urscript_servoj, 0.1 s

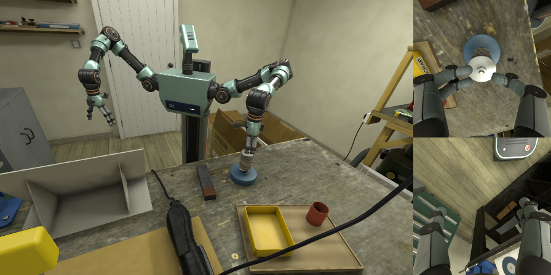R joints -9 140 119 -48 59 112, 411 -361 146, 0 0 -100, 0 100 0, 126, tips 0 -75 146, 12 74 147, -12 74 147. L joints -1 121 111 -62 78 -152, 410 440 164, 0 0 -100, -99 -16 0, 30, tips 0 24 129, 12 -23 131, -12 -23 131. Torso joints 639. Base. Camera 1131 443 636, -82 -23 -52, -30 95 6
servoj([-0.1626, 2.4399, 2.0837, -0.8340, 1.0347, 1.9476]) # right
rq_move(0) # right
set_thumb([0.000, -0.075, 0.146]) # right
set_index([0.012, 0.074, 0.147]) # right
set_middle([-0.012, 0.074, 0.147]) # right
servoj([-0.0256, 2.1058, 1.9413, -1.0778, 1.3622, -2.6557]) # left
rq_move(195) # left
set_thumb([0.000, 0.024, 0.129]) # left
set_index([0.012, -0.023, 0.131]) # left
set_middle([-0.012, -0.023, 0.131]) # left
set_torso([0.639])
set_base([0.000, 0.000, 0.0000])

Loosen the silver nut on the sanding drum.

servoj([-0.0313, 2.0965, 1.9477, -1.0895, 1.3559, -2.6477]) # left
rq_move(218) # left
set_thumb([0.000, 0.020, 0.127]) # left
set_index([0.012, -0.019, 0.129]) # left
set_middle([-0.012, -0.019, 0.129]) # left
